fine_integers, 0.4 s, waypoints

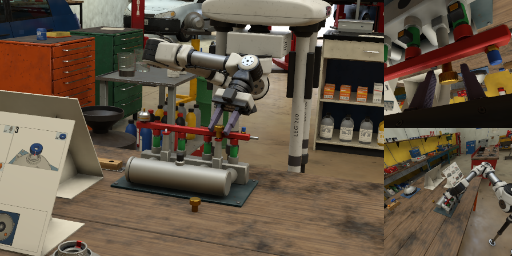R 704 14 170, 68 -21 -70, 27 96 -2, 41. Base. Camera 2263 427 575, -92 -29 -24, -31 95 4
70373,1366,16992,3083,23365,-1586,4053,0,0,0

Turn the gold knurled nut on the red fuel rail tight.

70629,1371,16958,149,26279,-1928,4053,-63,15,1
